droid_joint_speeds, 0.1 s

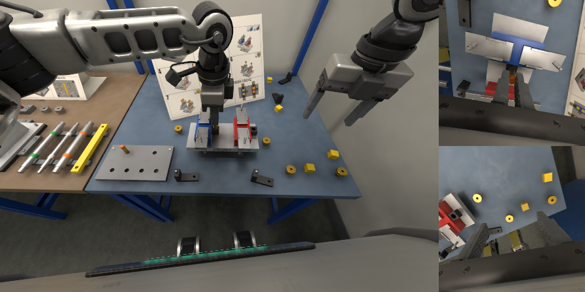R joints 103 72 -88 124 101 -99 -106, 345 -285 186, 0 0 -100, -36 -93 0, 82. L joints 94 10 -92 89 -86 89 -19, 421 -26 129, 0 0 -100, 99 -13 0, 11. Torso joints 385. Base. Head -6 54. Camera 112 -7 428, 58 -6 -81, -10 -100 0

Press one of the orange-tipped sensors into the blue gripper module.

[0.00, 0.00, 0.00, 0.00, 0.00, 0.00, 0.00, 0.26, -0.04, -0.01, -0.03, -0.01, -0.04, -0.04, 0.00, 1.00, 0.000, 0.000, 0.000, 0.00, 0.00, 0.00]
